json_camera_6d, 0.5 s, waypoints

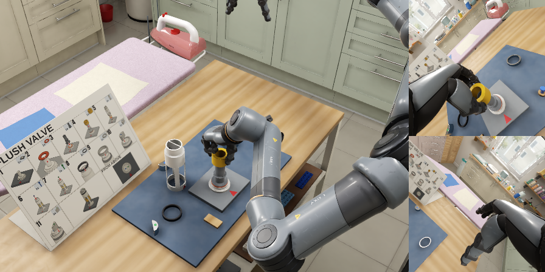R 129 -360 1332, 0 74 68, -89 -31 34, 96, tips 17 -13 122, 29 106 123, 6 107 125, -18 107 121. L 46 56 1321, 1 74 67, 69 48 -55, 42, tips 17 -18 124, 26 -77 125, 6 -76 125, -14 -43 58. Base. Camera 1940, 0 -74 -68
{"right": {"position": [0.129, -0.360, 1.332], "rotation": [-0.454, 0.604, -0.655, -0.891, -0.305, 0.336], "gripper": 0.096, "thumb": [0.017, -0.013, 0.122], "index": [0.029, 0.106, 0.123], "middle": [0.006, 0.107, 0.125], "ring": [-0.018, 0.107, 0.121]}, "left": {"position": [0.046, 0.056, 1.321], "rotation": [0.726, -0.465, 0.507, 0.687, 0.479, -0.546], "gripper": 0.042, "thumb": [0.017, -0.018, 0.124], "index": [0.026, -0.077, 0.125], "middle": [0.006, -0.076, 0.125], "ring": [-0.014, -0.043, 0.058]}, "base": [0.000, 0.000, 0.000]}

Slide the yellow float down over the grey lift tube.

{"right": {"position": [0.129, -0.360, 1.332], "rotation": [-0.454, 0.604, -0.655, -0.891, -0.306, 0.336], "gripper": 0.096, "thumb": [0.017, -0.013, 0.122], "index": [0.029, 0.106, 0.124], "middle": [0.006, 0.107, 0.125], "ring": [-0.018, 0.107, 0.121]}, "left": {"position": [0.047, 0.089, 1.350], "rotation": [0.725, -0.467, 0.507, 0.689, 0.488, -0.536], "gripper": 0.028, "thumb": [0.017, -0.022, 0.123], "index": [0.026, -0.075, 0.124], "middle": [0.006, -0.074, 0.125], "ring": [-0.013, -0.042, 0.058]}, "base": [0.000, 0.000, 0.000]}
